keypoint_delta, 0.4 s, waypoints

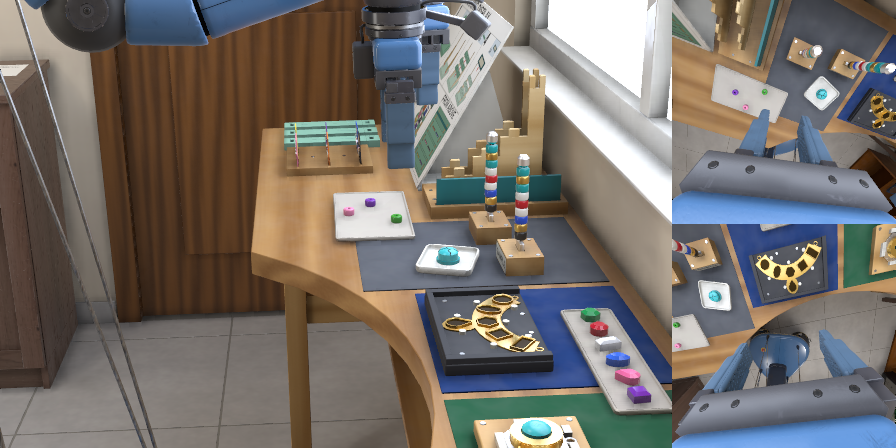R 60 326 1136, 2 100 0, 2 0 -100, 94. L 110 338 1435, 0 100 0, 23 0 -97, 41. Base. Camera 553, -1 35 94, 100 3 0

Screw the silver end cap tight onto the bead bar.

done
